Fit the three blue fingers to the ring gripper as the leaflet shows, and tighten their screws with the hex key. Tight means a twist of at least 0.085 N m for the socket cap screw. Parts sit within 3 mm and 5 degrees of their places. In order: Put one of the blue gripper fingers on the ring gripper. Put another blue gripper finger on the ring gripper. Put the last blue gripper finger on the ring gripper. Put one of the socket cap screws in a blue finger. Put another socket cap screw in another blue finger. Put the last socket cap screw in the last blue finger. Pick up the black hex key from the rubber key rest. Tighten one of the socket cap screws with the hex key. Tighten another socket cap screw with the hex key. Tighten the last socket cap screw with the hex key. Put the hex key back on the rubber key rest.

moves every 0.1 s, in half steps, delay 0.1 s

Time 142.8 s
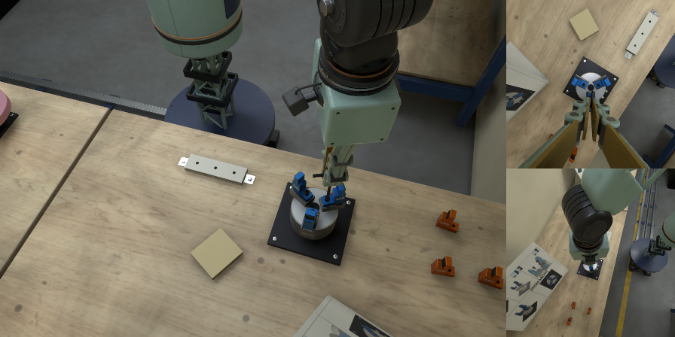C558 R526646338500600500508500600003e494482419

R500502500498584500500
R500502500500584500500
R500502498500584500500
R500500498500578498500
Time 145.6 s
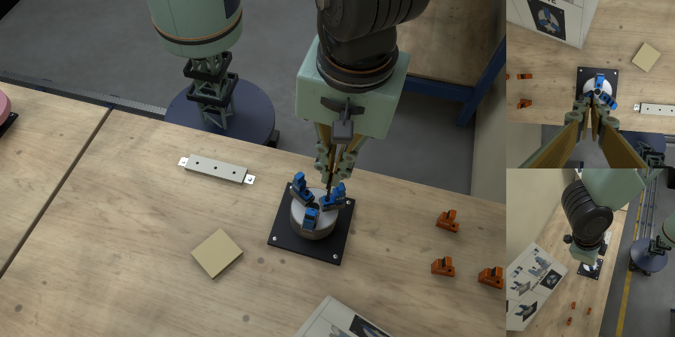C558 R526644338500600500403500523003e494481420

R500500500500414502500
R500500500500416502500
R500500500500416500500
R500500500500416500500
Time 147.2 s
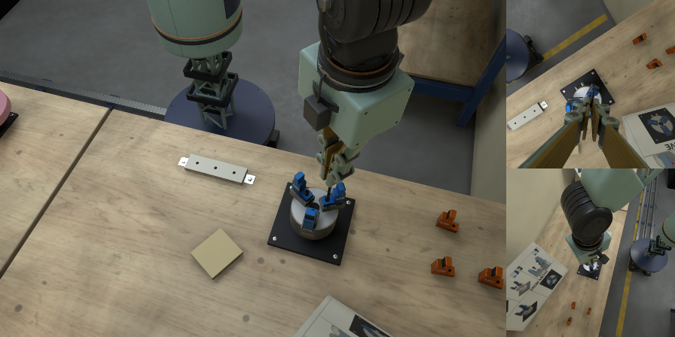C558 R526644338500600500564500423003e494482420

R500500500500420500500
R500500500500448500500
hold
hold
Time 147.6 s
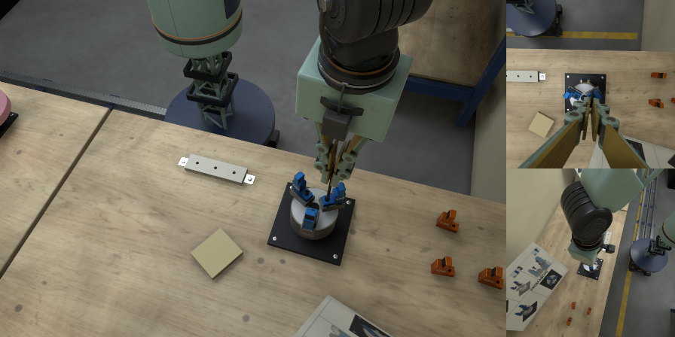C558 R526644338500600500592500460003e494482420

R500500500500500500500
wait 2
R500504500
R500508500
R500508500
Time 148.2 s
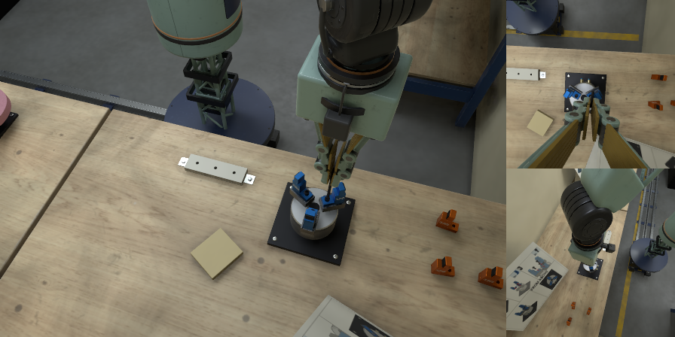C558 R526645338500600500592500460003e494482420

R500506500
R500504500498506500500
R500502500500518500500
R500502498500546500500
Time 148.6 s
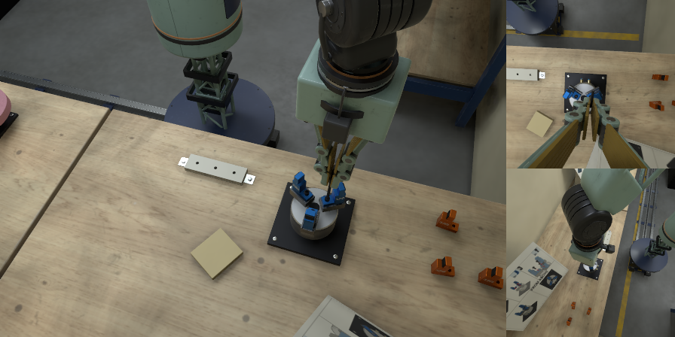C558 R526646338500600500589500455003e494482419

R500502498500570500500
R500502500500584500500
R500502500498586500500
R500502500498586500500
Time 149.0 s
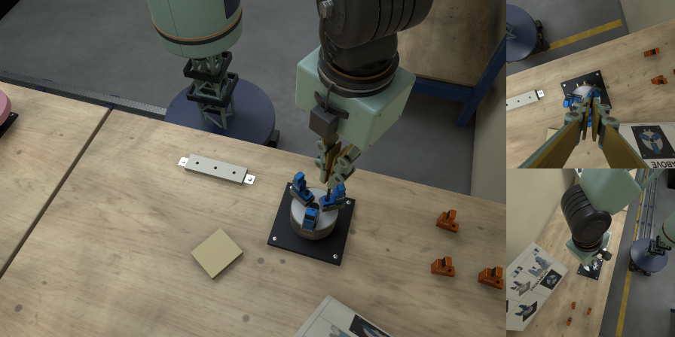C558 R526646338500600500558500419003e494482419

R500502500500584500500
R500502498500584500500
R500502498500586500500
R500502500500586500500
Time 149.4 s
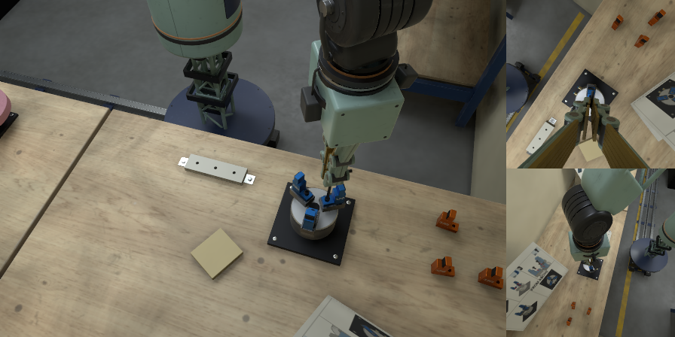C558 R526646338500600500500500400003e494483419

R500502500498584500500
R500502500498584500500
R500502500500586500500
R500502498500586498500
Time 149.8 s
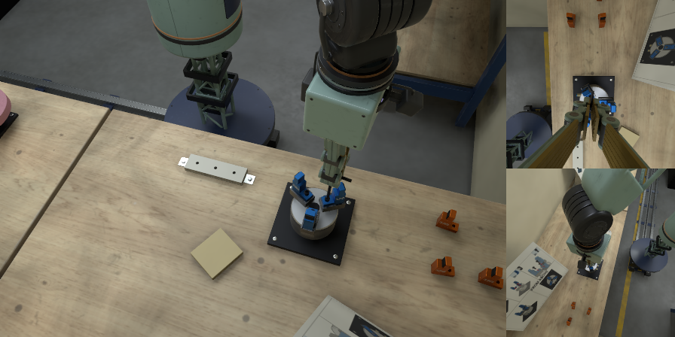C558 R526646338500600500442500419003e494482419

R500502498500584498500
R500502500498584500500
R500502500500584500500
R500502500500584500500
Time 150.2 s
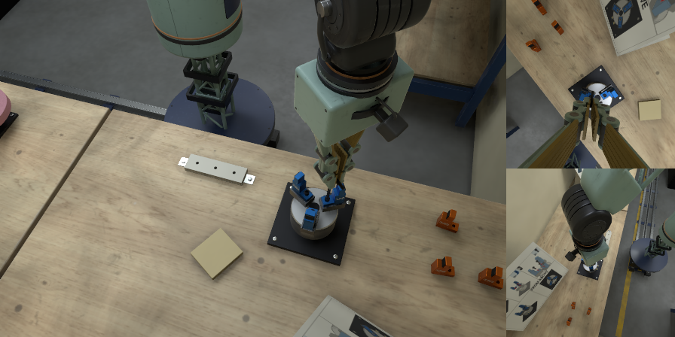C558 R526646338500600500405500468003e494482419

R500502498500586500500
R500502500500586500500
R500502500498584500500
R500502500498584500500
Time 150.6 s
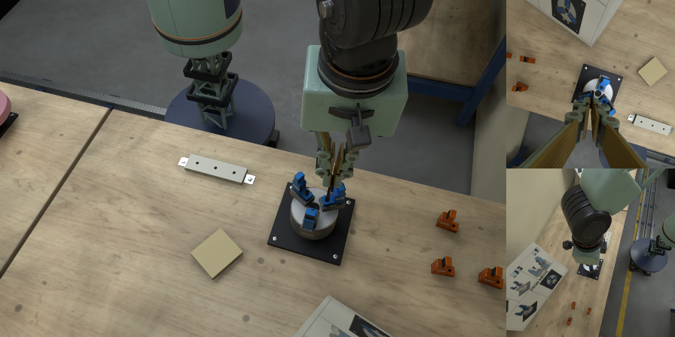C558 R526646338500600500404500529003e494482419

R500502498500586500500
R500502498502586500500
R500502500500584500500
R500502500498584500500
